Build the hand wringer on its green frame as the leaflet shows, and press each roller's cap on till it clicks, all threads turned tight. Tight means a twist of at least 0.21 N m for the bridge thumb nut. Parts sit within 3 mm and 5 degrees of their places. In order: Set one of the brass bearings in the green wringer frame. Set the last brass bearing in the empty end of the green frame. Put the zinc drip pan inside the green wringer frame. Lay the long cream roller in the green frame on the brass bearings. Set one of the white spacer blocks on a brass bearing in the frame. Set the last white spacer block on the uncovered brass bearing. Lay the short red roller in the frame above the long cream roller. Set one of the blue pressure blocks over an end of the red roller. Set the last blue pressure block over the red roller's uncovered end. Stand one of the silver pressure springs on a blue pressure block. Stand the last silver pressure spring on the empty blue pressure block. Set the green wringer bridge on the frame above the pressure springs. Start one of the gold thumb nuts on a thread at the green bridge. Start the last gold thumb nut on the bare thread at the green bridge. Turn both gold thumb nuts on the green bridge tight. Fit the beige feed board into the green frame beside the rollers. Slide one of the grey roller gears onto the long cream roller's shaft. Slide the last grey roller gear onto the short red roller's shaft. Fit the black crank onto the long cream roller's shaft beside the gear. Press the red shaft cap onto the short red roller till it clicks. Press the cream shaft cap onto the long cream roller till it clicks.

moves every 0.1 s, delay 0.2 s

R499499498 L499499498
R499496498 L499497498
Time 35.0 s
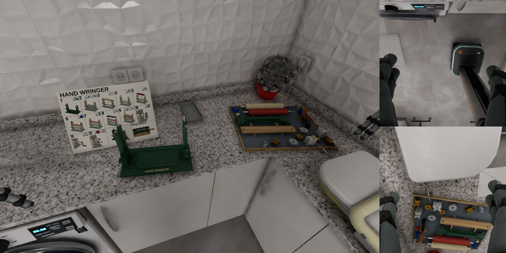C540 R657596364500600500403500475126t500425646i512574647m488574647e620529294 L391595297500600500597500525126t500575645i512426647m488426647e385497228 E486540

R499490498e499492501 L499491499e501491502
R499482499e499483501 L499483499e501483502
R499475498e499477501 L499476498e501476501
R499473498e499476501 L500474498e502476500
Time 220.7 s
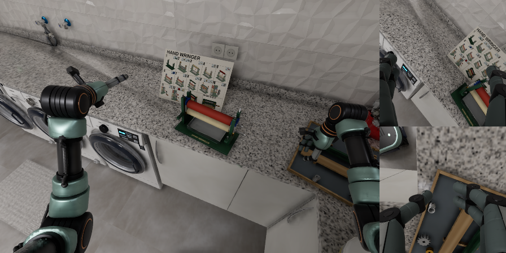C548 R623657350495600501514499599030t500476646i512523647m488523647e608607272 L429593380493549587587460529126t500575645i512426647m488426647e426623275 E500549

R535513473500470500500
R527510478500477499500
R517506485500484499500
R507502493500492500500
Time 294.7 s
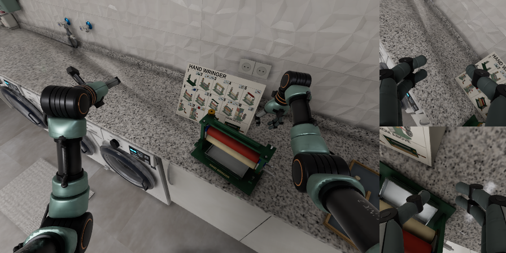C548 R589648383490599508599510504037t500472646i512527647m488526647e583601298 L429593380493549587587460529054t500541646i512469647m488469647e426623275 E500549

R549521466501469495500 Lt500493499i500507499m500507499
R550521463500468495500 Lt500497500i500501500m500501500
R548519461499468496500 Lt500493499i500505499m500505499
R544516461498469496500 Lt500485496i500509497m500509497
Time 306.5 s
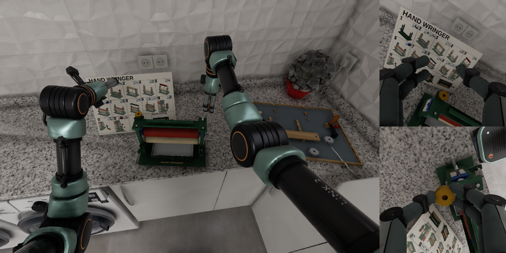C548 R522620387500600500469500405019t500482644i512518645m488519646e542580313 L429593380493549587587460529039t500529645i512473646m488473646e430623277 E500549

hold
hold
hold
hold
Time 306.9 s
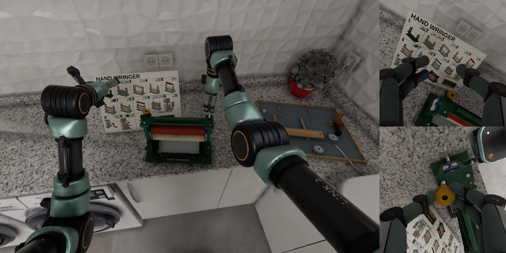C548 R522620387500600499469499405019t500482644i512518645m488519646e539580311 L429593380493549587587460529039t500529645i512473646m488473646e427623275 E500549

hold
Rt500522490m500477490
hold
hold
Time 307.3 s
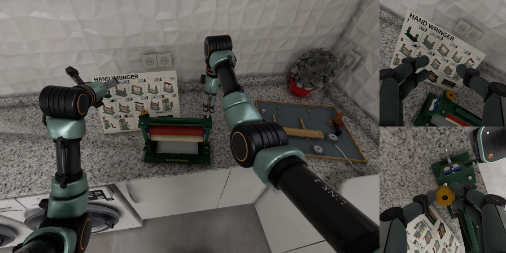C548 R521620387500600499469499405019t500482644i512518645m488519646e538580311 L429593379493549587587460529039t500529645i512473646m488473646e426623275 E500549

hold
hold
R500502497 L501503502497500500500
R499506496 L501510507493500499500
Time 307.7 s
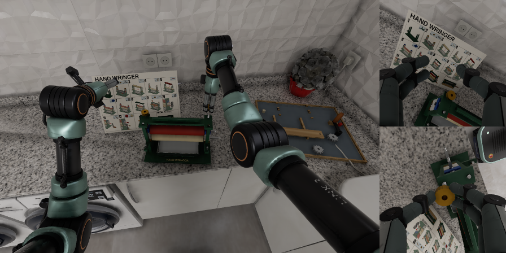C548 R521620387500600499469499405019t500482644i512518645m488519646e538580311 L429593379493549587587460529039t500529645i512473646m488473646e426623274 E500549

R499508497 L502521516487499499500
R500508498 L505529524481499498500
R501505499 L511536528474500498500
L516537528470502498500
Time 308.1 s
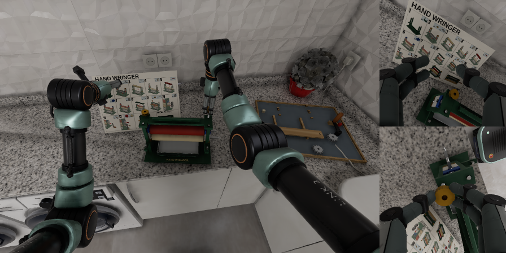C548 R521623387500600499469499405019t500482644i512518645m488519646e538581311 L430602386494564577586464537039t500529645i512473646m488473646e431619283 E500549

L522532520470504499500
L526524510472505499500
L531517501471507500500
L534511495471508500500
